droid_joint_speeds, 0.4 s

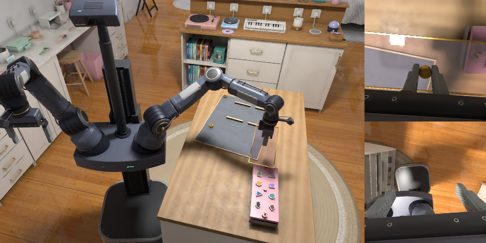R joints -12 11 14 67 -22 111 20, 396 -203 1284, 0 0 -100, 0 -100 0, 110. L joints -61 -46 -95 67 -60 87 20, 139 724 992, -1 0 -100, 94 -33 -1, 21. Torso joints 530. Base. Camera 1144 317 1983, -76 1 -65, 2 100 -1

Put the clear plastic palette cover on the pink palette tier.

[0.01, -0.01, 0.00, 0.03, 0.00, -0.02, 0.00, 0.00, -0.60, -0.02, -0.15, -0.09, -0.08, 0.07, 0.51, 1.00, 0.006, 0.000, 0.000, 0.000]
